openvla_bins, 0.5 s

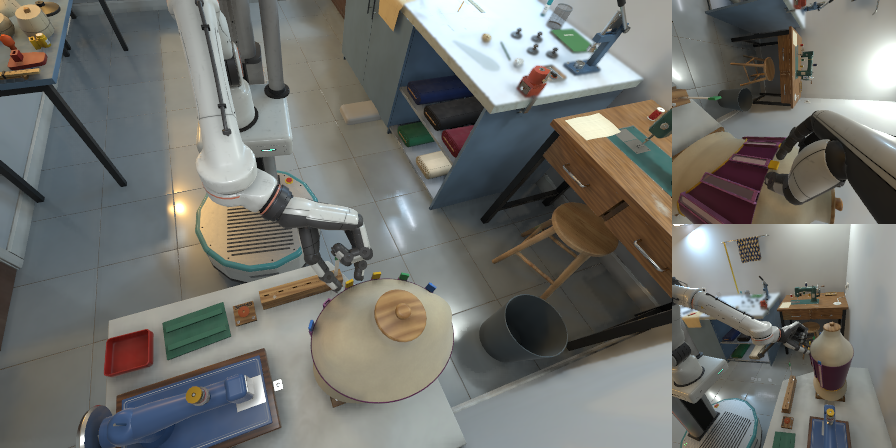R 23 106 611, 32 92 20, 87 -37 32, 13, tips 32 43 177, 30 93 178, 9 62 106, -14 57 94, -30 54 89. Camera 881, 7 -53 -84

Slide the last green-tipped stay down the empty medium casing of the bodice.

120 104 136 130 130 130 26 128 128 128 128 128 128 128 128 128 128 128 128 128 128 128
